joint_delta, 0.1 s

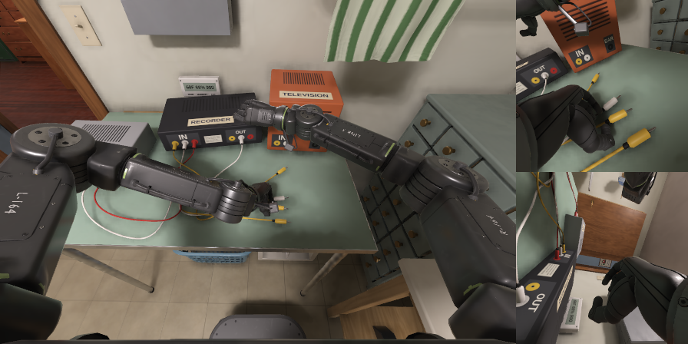R joints 70 28 -78 78 -32 18 44, 651 41 170, 78 49 -39, -36 86 36, 13, tips 14 21 90, 14 58 91, 5 37 62, -8 34 55, -18 33 50. L joints 86 27 -116 120 26 -56 119, 431 -37 15, -5 -37 -93, -99 15 0, 12, tips 14 -22 90, 14 -57 92, 6 -37 63, -8 -34 56, -18 -33 50. Torso joints 739. Base. Head 0 50. Camera 129 -1 527, 64 0 -77, 0 -100 0

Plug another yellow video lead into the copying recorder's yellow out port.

R500500500500500500500501t500500500i500500500m500500500r500500499l500500499 L493502497496491503501500t500500500i500499501m500500499r500500500l500500500 B500500500 E500500
